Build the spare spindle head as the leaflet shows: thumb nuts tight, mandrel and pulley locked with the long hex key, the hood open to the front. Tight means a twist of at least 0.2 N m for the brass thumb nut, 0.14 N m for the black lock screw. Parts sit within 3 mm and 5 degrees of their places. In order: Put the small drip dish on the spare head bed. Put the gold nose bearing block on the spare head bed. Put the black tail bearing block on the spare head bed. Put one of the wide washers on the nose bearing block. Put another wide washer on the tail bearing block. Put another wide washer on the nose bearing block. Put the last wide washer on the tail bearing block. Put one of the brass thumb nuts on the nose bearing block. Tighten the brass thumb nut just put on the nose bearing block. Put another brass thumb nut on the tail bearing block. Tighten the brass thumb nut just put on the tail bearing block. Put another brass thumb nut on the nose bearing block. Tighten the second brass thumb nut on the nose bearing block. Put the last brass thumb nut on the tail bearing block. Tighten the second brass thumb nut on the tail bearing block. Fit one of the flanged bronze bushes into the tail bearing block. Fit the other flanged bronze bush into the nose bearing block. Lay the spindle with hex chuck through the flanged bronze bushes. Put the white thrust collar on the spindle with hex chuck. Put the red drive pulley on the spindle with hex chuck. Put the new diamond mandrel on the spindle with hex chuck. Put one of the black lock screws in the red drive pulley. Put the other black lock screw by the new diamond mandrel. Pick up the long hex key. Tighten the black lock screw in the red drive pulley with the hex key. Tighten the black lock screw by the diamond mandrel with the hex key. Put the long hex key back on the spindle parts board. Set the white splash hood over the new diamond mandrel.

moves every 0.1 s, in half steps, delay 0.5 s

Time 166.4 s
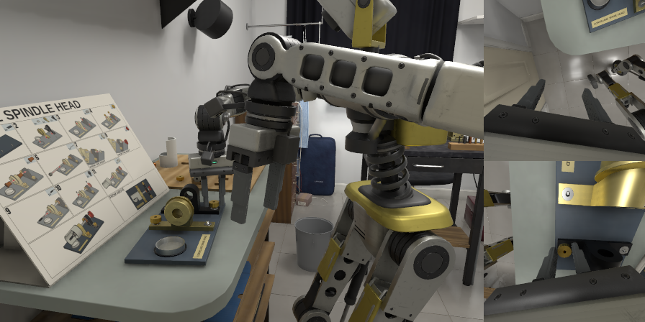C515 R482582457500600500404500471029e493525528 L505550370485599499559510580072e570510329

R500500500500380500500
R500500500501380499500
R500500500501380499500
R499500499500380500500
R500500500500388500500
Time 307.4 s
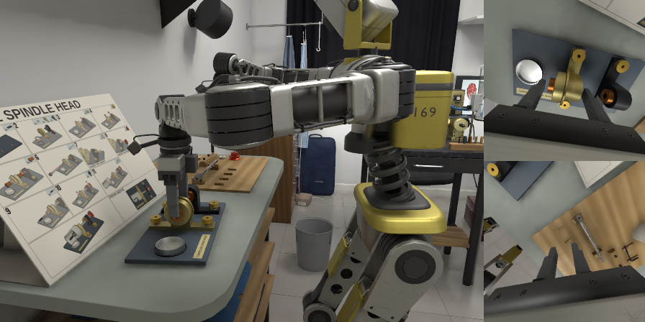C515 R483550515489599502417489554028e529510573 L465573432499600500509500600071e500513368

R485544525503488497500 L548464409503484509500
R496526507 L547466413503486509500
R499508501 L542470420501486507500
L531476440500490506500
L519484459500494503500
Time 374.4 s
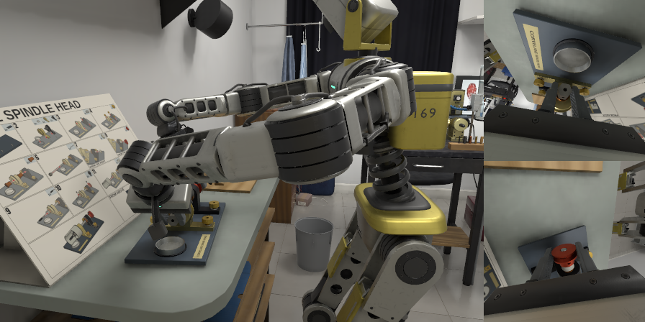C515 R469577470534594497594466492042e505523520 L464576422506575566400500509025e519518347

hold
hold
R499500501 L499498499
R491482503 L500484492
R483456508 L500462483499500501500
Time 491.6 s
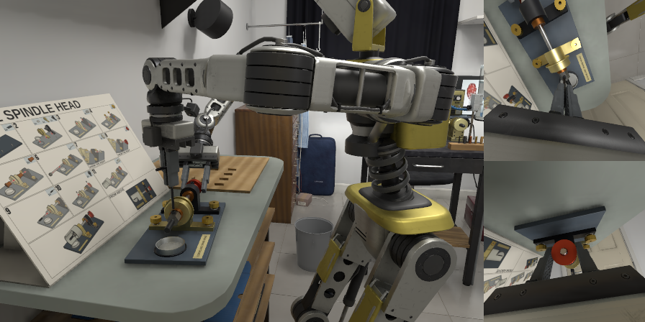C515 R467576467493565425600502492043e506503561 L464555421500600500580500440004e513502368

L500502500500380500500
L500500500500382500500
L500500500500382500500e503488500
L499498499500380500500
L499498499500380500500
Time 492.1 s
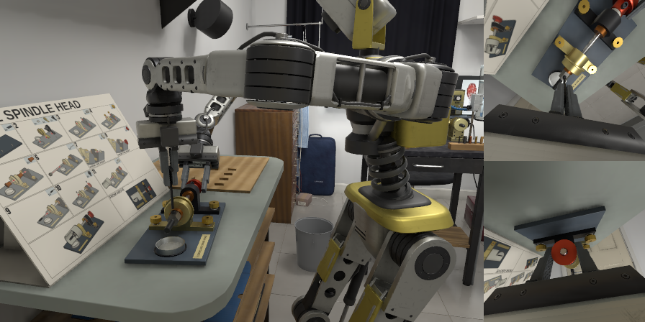C515 R467576467493565425600502492043e506503560 L463555421500600500590500544004e513501368

L501500499500382500500
L501500499500382500500
L500500500500380500500
L500500500500380500500e501484504
L501500499500380500500
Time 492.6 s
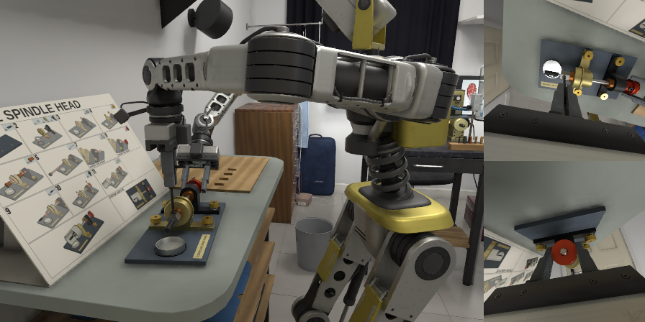C515 R467576467493565425600502492043e506503560 L463555421500600500502500600004e513499368

L501500499500390500500
L501506501500430500500
L501510501500472500500
L500512500
L499510499500508500500
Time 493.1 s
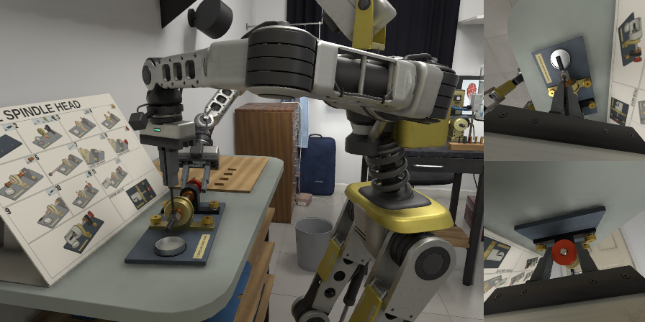C515 R467576467493565425600502492043e506503560 L464556421500600500412500548004e513496369

L500506500500546500500
L500504500500586500500
L499504499500606500500
L497504500500610500500
L499504501500612500500
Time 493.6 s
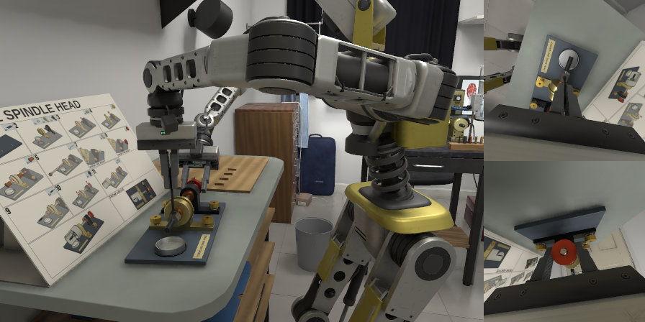C515 R467576467493565425600502492043e506503560 L464557421500600500400500496004e514496369

L499504501500612500500
L499504501500612500500
L499504501500612500500
L499504501500612500500e500502500
L499504501501612501500
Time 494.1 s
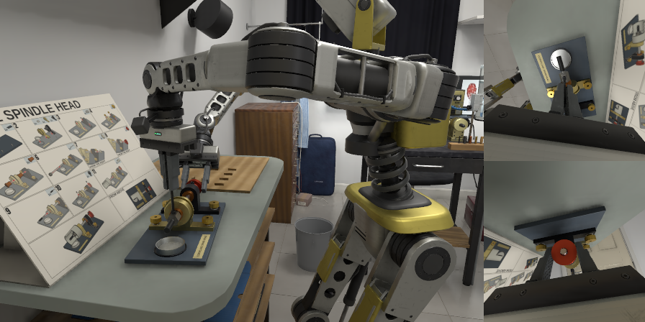C515 R467576467492565425600502492043e506503560 L464557421500600500422500562004e513498369

L499504501501612501500
L499504501500612500500
L500504503500612500500
L500504503503612500500
L501504501503612500500
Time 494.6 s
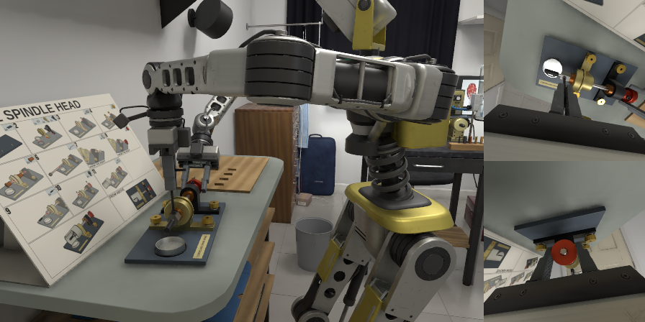C515 R467576467492565425600502492043e506503560 L464557421500600499511501599004e513500369

L501504501501612499500
L501504501500612500500
L501504501501604499500
L501504501501566499500
L501504501501526499500
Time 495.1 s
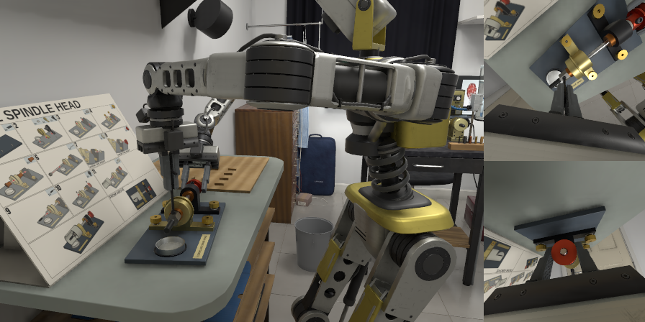C515 R467576467492565425600502492043e506503560 L464557421500600499590500544004e513501368

hold
hold
L501504501500510500500
L501504501500520500500
L501504501501524499500
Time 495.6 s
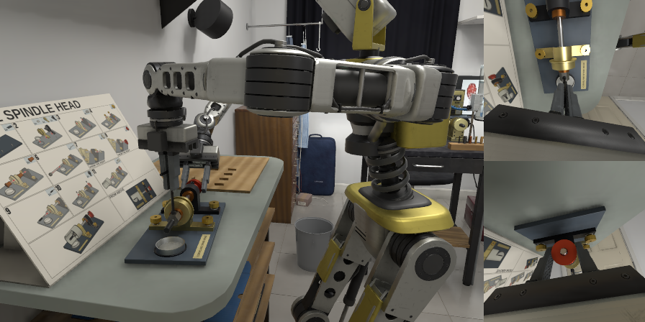C515 R467576467493565425600502492043e506503560 L464557421500600500591500459004e513503368

L501504501501524499500
L501504501501524499500
L501504501501522499500e501496499
L501504501501522499500
L501504501501524499500
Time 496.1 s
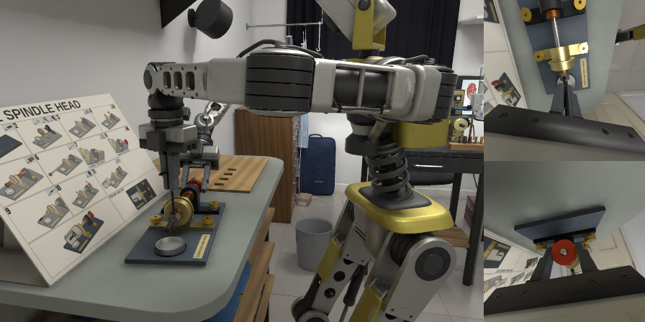C515 R467576467492565425600502492043e506503560 L464557421500600499588500453004e513503368

L501504501500524500500
L501504501500522500500
L501504501501518499500
L501504501501512499500
L501504501501508499500
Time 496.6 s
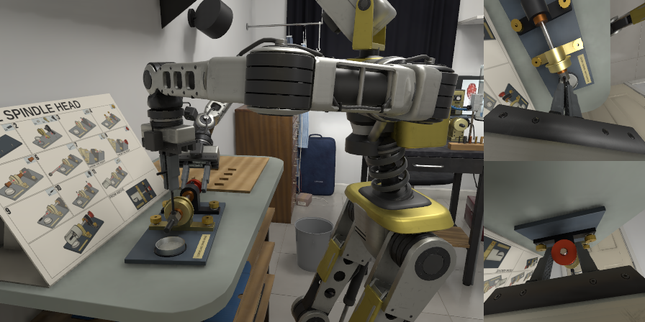C515 R467576467493565425600502492043e506503560 L464557421500600500576500435004e513503368

L501504501501508499500
L501504501501510499500
L501504501501510499500
L501504501500510500500
L501504501500508500500
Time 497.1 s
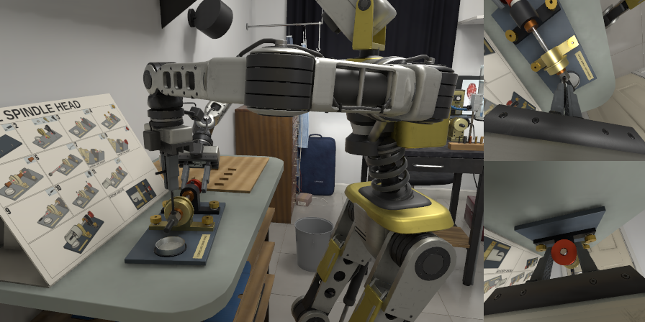C515 R467576468493566425600502492043e506503560 L464557421500600500565500424004e513503368

L500500500500498500500
hold
hold
hold
hold
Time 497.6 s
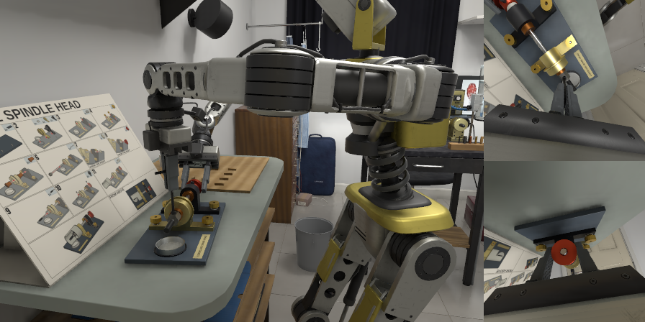C515 R467576468493566425600502492043e506503560 L464557421500600500559500419004e513503368

hold
hold
hold
L500500500500508500500
L501502501500512500500
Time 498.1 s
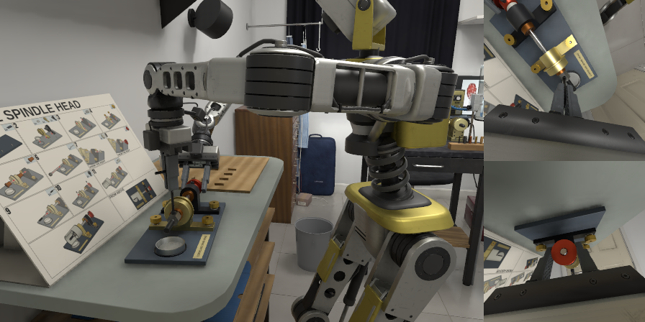C515 R467576468493566425600502492043e506503560 L464557421500600500560500420004e513503368

L501502501500510500500
hold
hold
hold
hold
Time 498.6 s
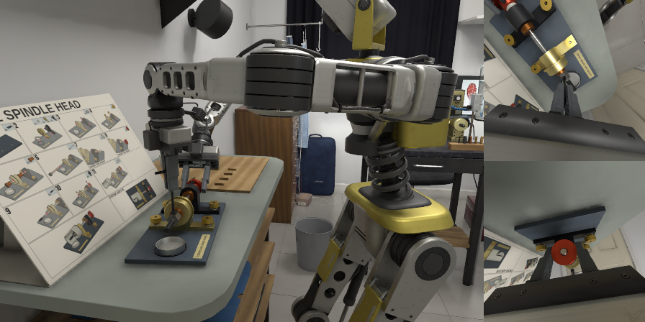C515 R467576468493566425600502492043e506503560 L464557421500600500558500419004e513503368

hold
L500502500501484499500
L500502500501470499500
L500502500501476499500
L501500501
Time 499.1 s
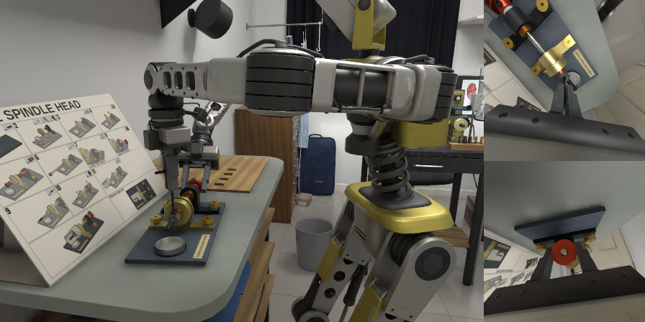C515 R467576468493566425600502492043e506503560 L464557421499600500555500417004e513503368

L501496501
L501490501500500500500
L500488500500496500500
L500490500500492500500
L499492499500488500500
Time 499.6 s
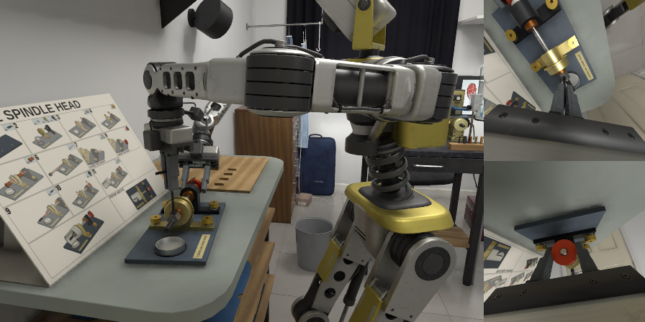C515 R467576468493566425600502492043e506503560 L464557421500600500566500425004e513503368

L499490501500488500500
L500488500
L500484500
L500482500500508500500
L500480500500516500500
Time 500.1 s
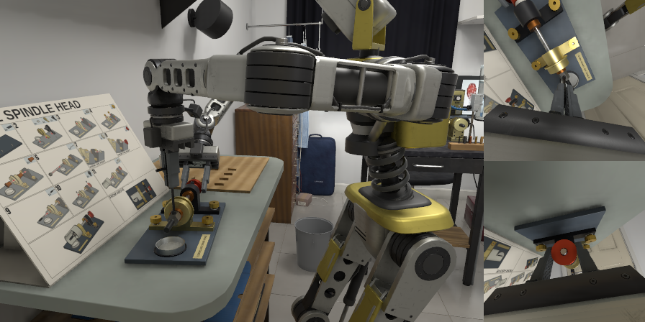C515 R467576468493566425600502492043e506503560 L464556421500600500569500428004e513502368

L500488500500514500500
hold
L500500500
hold
hold
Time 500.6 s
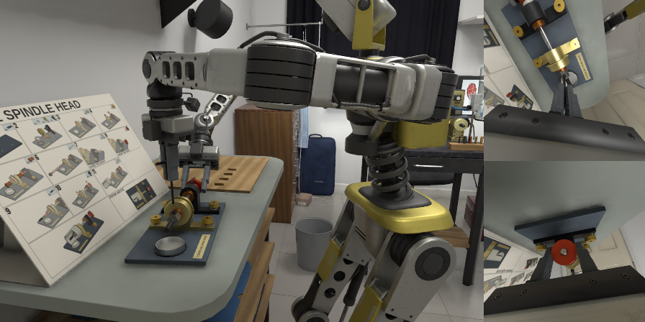C515 R467576467493566425600502492043e506503560 L464552421500600500571500430004e513501368

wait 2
R500500500500500500514 L494498511514476503500
R501496504 L490494524530452505500
R503480520 L485492531538440505500
R507460535504498501500 L485492534540436503500
R512438524522494509500e521428505 L485490534541436502500
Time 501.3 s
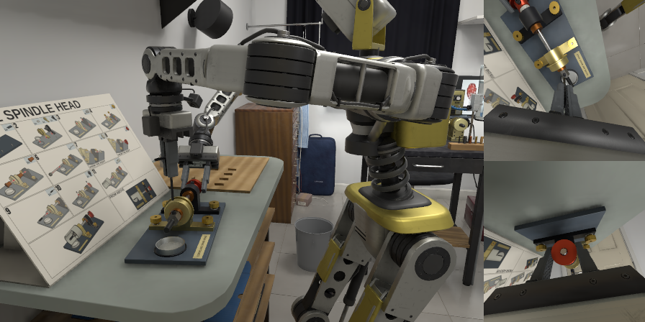C515 R467576467493566425600502492043e506503560 L464551421500600500567500426004e513500368

R517420506542488515500e509390469 L484490529540440501500
R516410488556484521500e504372441 L483488528543442495500
R513406479565482524464e500382419 L483488531547440491500
R498402475569482522500e497394397 L484488532547444488500
R476400473569480519500 L485488528545450487500
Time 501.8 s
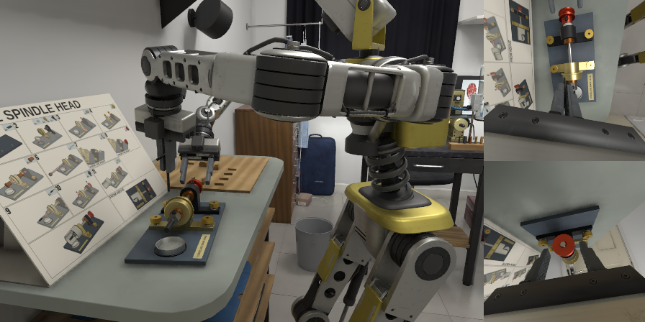C515 R468570473492568427600503493057e509500563 L461549428491596526592518466004e516504363

R458402471566480514500 L485488528547452482500e514524483
R445408469562480509500 L484486529553450480500e516522482
R435414471558482505500 L483486531557452475500
R430420473554482504500 L484486529558458471500
R427436476551484504500 L485482528556464471500
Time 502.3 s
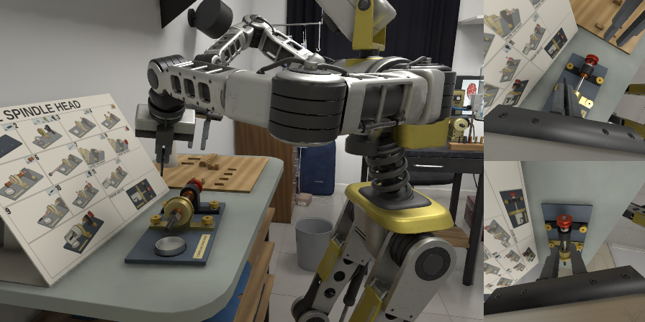C515 R471548469486593465597520512021e511471547 L457546436477583551597515520004e520510357

R428460481548486504500 L488486525553468471500
R446496491533490502500e477546419 L487486527556472468500
R472530502516494502500e478532477 L485486528560474464500
R489538508 L485484531563478461500
R497520506 L487484530564482460500
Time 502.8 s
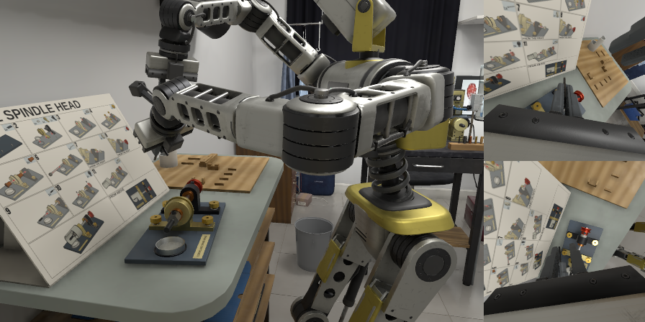C515 R454521461479596520590512541021e508461511 L452542444464556575575470559004e523517353

L485482525566486459500
L487482524566490459500
L488484522561492463500
L488486520553494468500
L491490511536496479500
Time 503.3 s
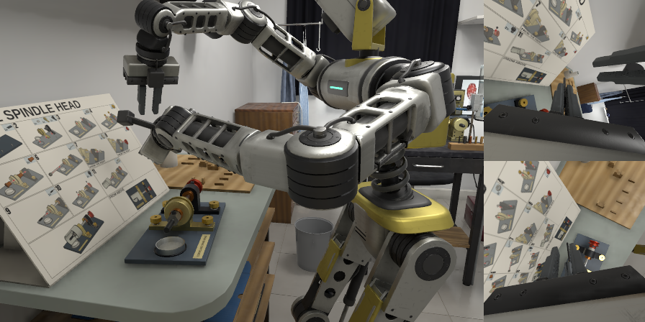C515 R445523459476590537588504548021e504470494 L449538452457524587544421543004e525528354

L497496506516498490500
hold
hold
R499504501
R494516506
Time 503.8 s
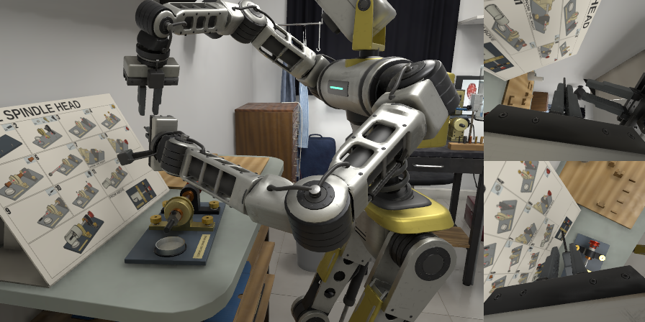C515 R445523459476590537588504548021e504470495 L445534457453493588512401499004e527547363

R490530510501500499500
R487538513
R488538514
R491532514e484518521
R496522510e486516520
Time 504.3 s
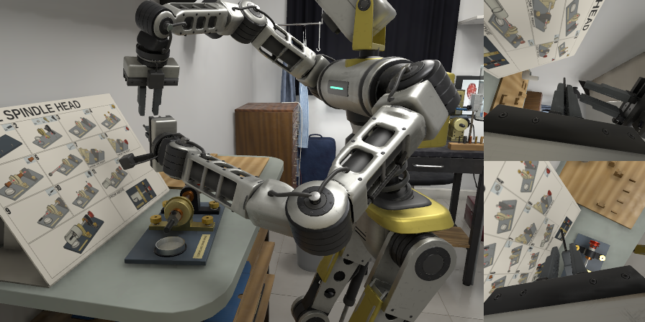C515 R445523459476590537588504548021e504470495 L445533457452489587508401492004e527550365

R497512506 L500500500
hold
hold
R501500499500500500479
hold
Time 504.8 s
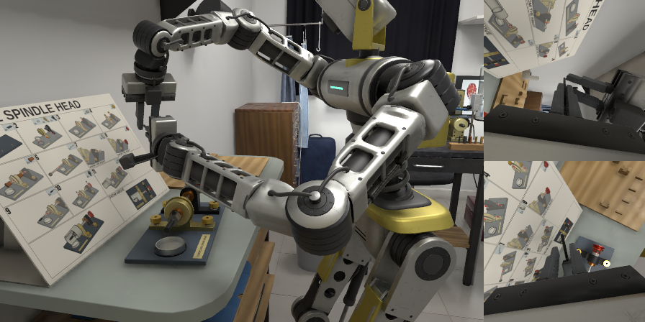C515 R442533463476590537588503548021e501474497 L445533457452489587508401492004e527550365

hold
hold
hold
hold
hold
hold
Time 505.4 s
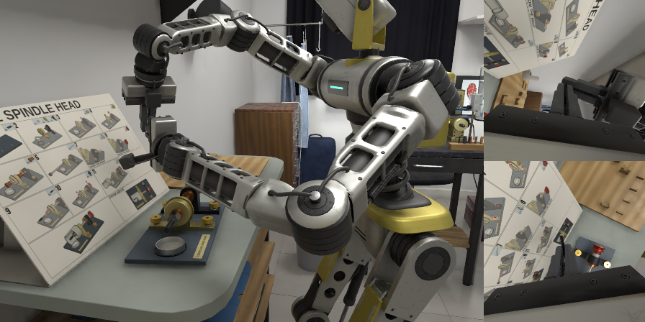C515 R442534463476590538588503548005e500475498 L445533457452489587508401492004e527550365

L500500500500500500513
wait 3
L509502486
L523504461499500501500
R501506516499492496500 L538510436484500510500
R502516542497476491500 L549514422461502521500
R505526574496458487500 L554516423443502530500
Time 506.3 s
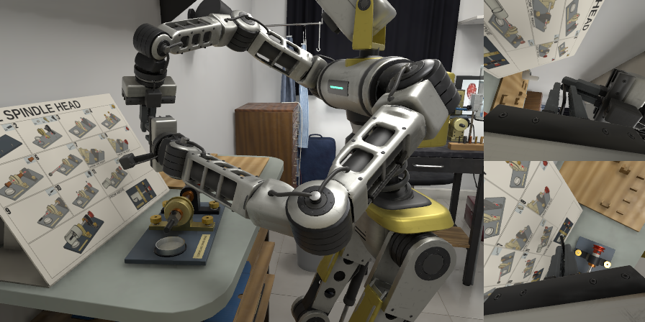C515 R442534463476590537588503548004e500475498 L445533457452489587508401492017e527550365

R506534598496444482500 L552518430434502536500
R508540609496436479500 L551518431432506539500
R510544613495434477500 L548518431430510537500
R510542613495432480500 L548518431432514533500
R510542613495432483500 L545516434434518530500
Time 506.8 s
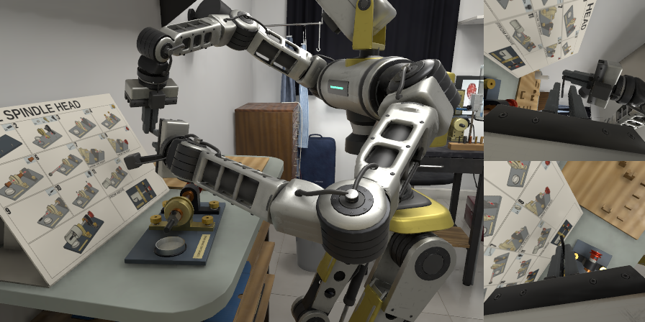C515 R442535467476591535584501555004e499474504 L452535445452497588515401505017e535546353

R510542610495432486500e538558619 L543514436437522527500
R508540606495434489500e545560607 L545514437439526526500
R508536601494440491500e547548586 L546516436439530523500
R507530588494446494500 L549516430437534522500
R506532586494446497500 L548514429439538520500
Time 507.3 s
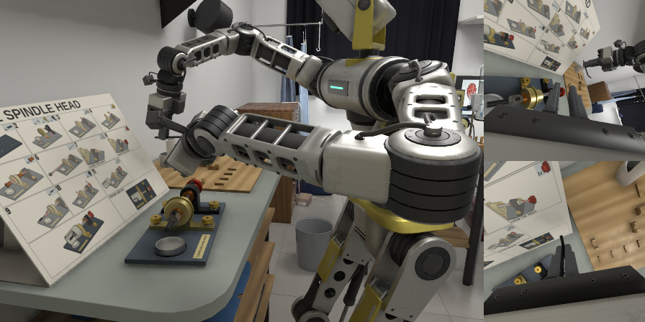C515 R444547498478596515533493594004e502477539 L467541425453538579550437560017e548525337

R508536598493438498500 L545512434443540516500
R508540609492432500500 L545512437445542512500
R510542613491430503500 L548512434443546508500
R508540612491430506500 L551512429443550505500
R508540612490430507500 L552512427445554501500
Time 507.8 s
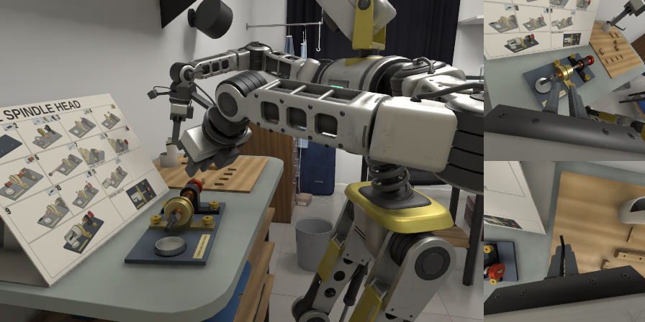C515 R447556522482598500483497599004e513490565 L478544409458566562574485566017e559517332

R510540613490430510500 L553512426445556498500
R511540612489430511500 L552510424446558494500
R510538593490440510500 L549508430452554491500
R505536565494458508500 L541506438458548491500
R501528535499476504500 L526506458470534492500
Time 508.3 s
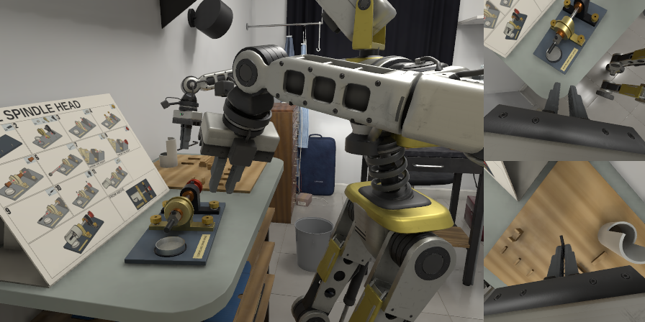C515 R449567553487597480426504567004e526502577 L492548388471590533595522523017e566513330

R500514514 L513504482486516497500
hold
L500500500
hold
hold
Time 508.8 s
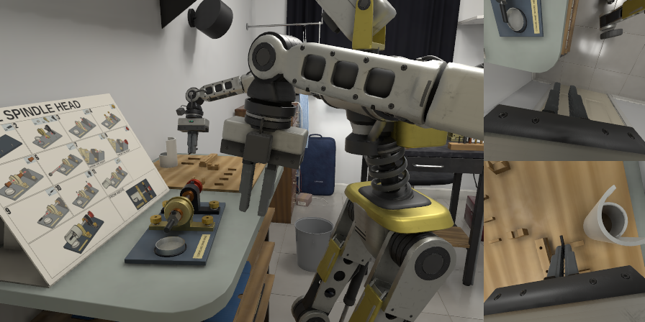C515 R451577577493594467403501523004e523509576 L505550370485599501593515468017e571511329

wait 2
R501514501
R501528501
R500532500
R499526501
R500518500
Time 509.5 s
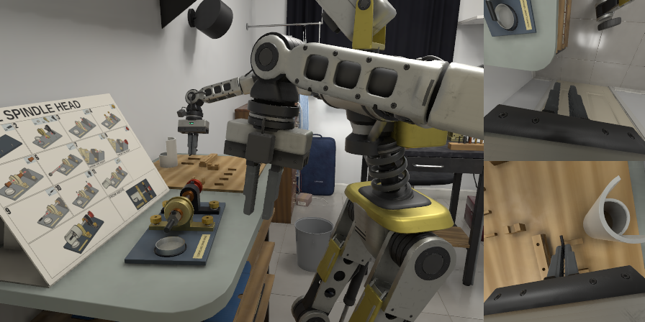C515 R451578578494594467402501521004e522510575 L506550369485599498592513464017e571511329

R500512500
hold
hold
hold
R500502500500500500516
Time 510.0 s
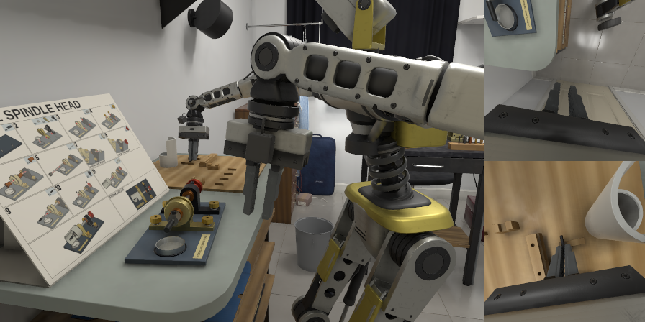C515 R451585578494594467402501521004e521513574 L506550369485599498592513464017e571511329

Re494496500
hold
hold
R499486499501502499540
R500460497504508499540
R506446492510524496533
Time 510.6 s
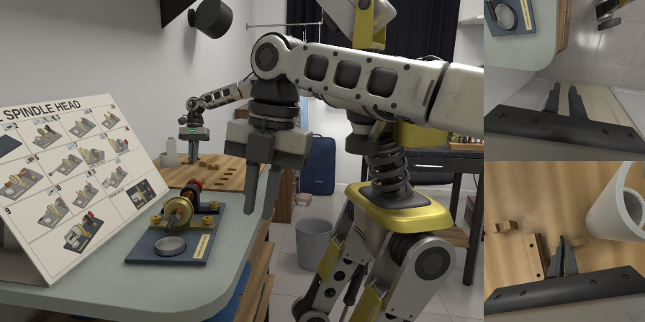C515 R452586578494594466402501521018e520513574 L506550369485599498592513464017e571511329

R516456485518548493500
R519472479526566492500
R519478476527572493500
R516478479526574495500
R513478482525574498500
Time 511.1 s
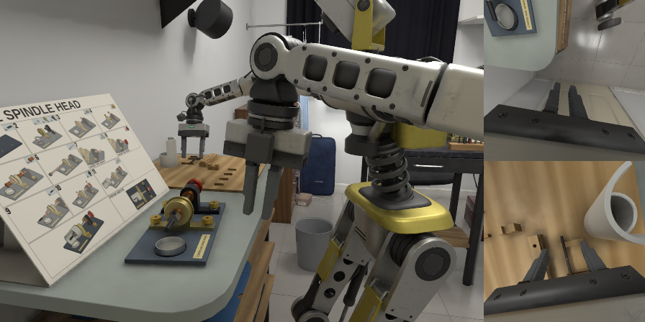C515 R451580578493595469403501526075e522511575 L506550369485599498592513464017e571511329

R509478483524572502500
R504480485523568506500
R499480487524566510500
R496478490524566513500
R490476490522566517500
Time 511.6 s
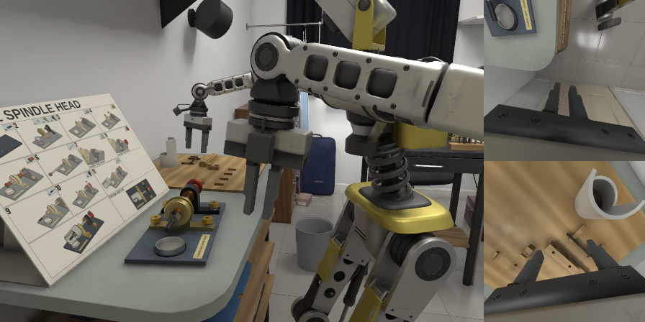C515 R456573572488599497435494576084e533506581 L506550369485599498592513464017e571511329

R485476493522566523500
R480478494524566527500
R476478495522560529500
R470476495522556531500
R465474498524556536500e451484461
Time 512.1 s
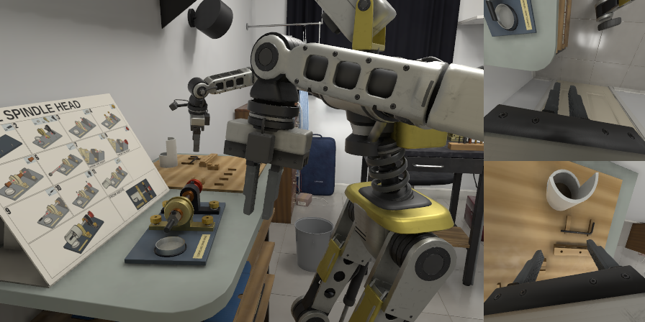C515 R456567569487595527492472596084e531503580 L506550369485599498592513464017e571511329

R460474499525558540500e447486454
R453474501523556544500e444492448
R452474502523552547500e450498448
R453476501522544546500
R452484502522542546500
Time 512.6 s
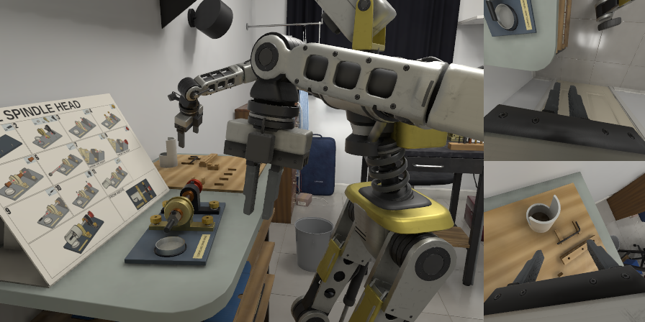C515 R450560567486583554551459576084e520500573 L506550369485599498592513464017e571511329

R448498503523544550500
R455528505521536541500
R473564507514520526500
R489578508505508511500
R497570508
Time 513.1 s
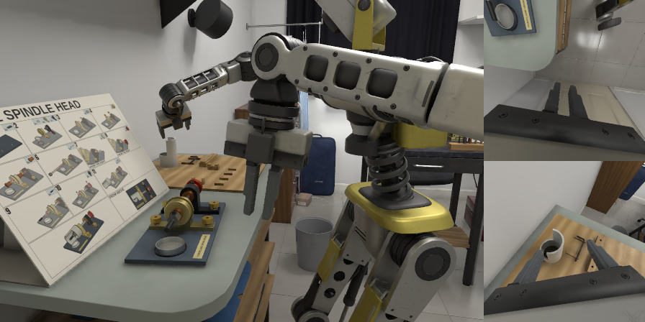C515 R438554568487563576591478534084e507498560 L506550369485599498592513464017e571511329

R499546504
hold
R500504500500500500500
hold
hold
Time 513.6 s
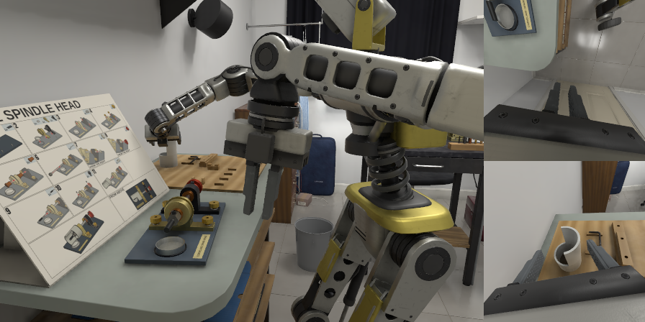C515 R430566569491550586599500510084e497509546 L506550369485599498592513464017e571511329

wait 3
R500518508
R498534518
R497544525
R498540524
R498532518
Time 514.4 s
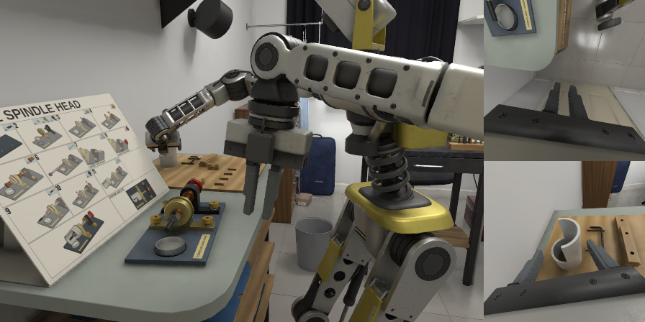C515 R429570570491550586599500511084e496512545 L506550369485599498592513464017e571511329

R498522513
hold
hold
hold
R500500500500500500478
